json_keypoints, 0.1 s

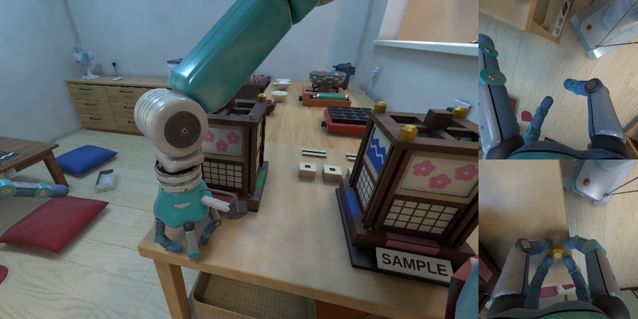R 383 -156 14, 0 0 -100, 34 94 0, 27, tips 0 -20 123, 20 0 124, 0 20 123, -20 0 123. L 415 60 125, 4 -20 -98, -98 -21 0, 27, tips 0 20 123, 96 0 108, 0 -20 123, -96 0 108. Base. Head -41 30. Camera 145 -59 316, 66 -57 -50, -65 -76 0
{"right": {"points": [382.7, -156.0, 134.1, 374.8, -177.6, 14.0, 390.8, -133.8, 14.2], "thumb": [0.0, -20.1, 123.3], "index": [20.0, 0.0, 123.6], "middle": [0.0, 19.9, 123.1], "ring": [-20.2, 0.0, 123.4]}, "left": {"points": [410.2, 84.4, 242.8, 392.0, 55.4, 125.4, 438.1, 65.2, 125.3], "thumb": [0.0, 20.2, 122.8], "index": [96.4, 0.0, 108.3], "middle": [0.0, -20.3, 122.9], "ring": [-96.3, 0.0, 108.5]}, "base": [0.0, 0.0, 0.000], "head": [-0.711, 0.522]}

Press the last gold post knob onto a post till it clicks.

{"right": {"points": [382.9, -156.8, 134.1, 376.4, -174.6, 14.0, 389.7, -138.4, 14.1], "thumb": [0.0, -15.1, 123.3], "index": [14.4, 0.0, 123.6], "middle": [0.0, 15.4, 123.1], "ring": [-14.7, 0.0, 123.4]}, "left": {"points": [410.2, 84.5, 242.8, 391.8, 55.3, 125.4, 438.4, 65.3, 125.3], "thumb": [0.0, 21.1, 122.7], "index": [96.5, 0.0, 108.2], "middle": [0.0, -20.5, 122.9], "ring": [-96.2, 0.0, 108.6]}}
